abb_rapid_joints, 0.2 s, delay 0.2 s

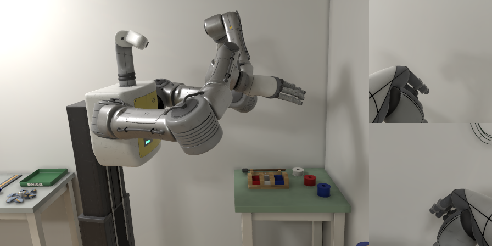R joints 82 53 -44 122 -135 81 -44, 612 -6 544, 46 76 -46, 86 -51 1, 104, tips 9 -10 133, 25 112 135, 7 113 135, -11 113 131. L joints 92 -5 41 119 -101 -97 48, 420 435 653, 65 41 -65, 60 -79 10, 71, tips 9 10 133, 17 -108 136, 7 -47 84, -10 -43 74. Torso joints 831. Base. Camera 606 -1111 732, -28 93 -24, 96 27 -8
T_ROB_R: MoveAbsJ [81.5,52.7,-44.0,122.2,-135.1,81.5,-44.3], vmax, fine, tool0;
T_ROB_R: g_MoveTo 103.7;
T_ROB_R: Set_thumb [8.8,-10.0,133.1];
T_ROB_R: Set_index [24.9,112.2,134.9];
T_ROB_R: Set_middle [6.5,112.7,135.3];
T_ROB_R: Set_ring [-11.4,113.1,131.3];
T_ROB_L: MoveAbsJ [91.7,-5.2,41.5,118.8,-100.7,-96.9,48.2], vmax, fine, tool0;
T_ROB_L: g_MoveTo 71.4;
T_ROB_L: Set_thumb [8.7,10.1,133.0];
T_ROB_L: Set_index [16.7,-107.8,135.6];
T_ROB_L: Set_middle [6.8,-47.3,83.8];
T_ROB_L: Set_ring [-10.5,-43.1,74.5];
Set_torso [831.2];
Set_base [0.0,0.0,0.0];

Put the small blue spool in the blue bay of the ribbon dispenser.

T_ROB_R: MoveAbsJ [81.5,52.7,-44.0,122.1,-135.1,81.4,-44.4], vmax, fine, tool0;
T_ROB_L: MoveAbsJ [81.4,-3.9,35.3,120.0,-93.2,-99.5,43.8], vmax, fine, tool0;
T_ROB_L: g_MoveTo 53.1;
T_ROB_L: Set_thumb [10.4,-4.8,134.0];
T_ROB_L: Set_index [15.9,-97.2,136.0];
T_ROB_L: Set_middle [7.1,-47.2,80.6];
T_ROB_L: Set_ring [-10.8,-43.6,71.5];
Set_base [-0.2,0.2,0.0];
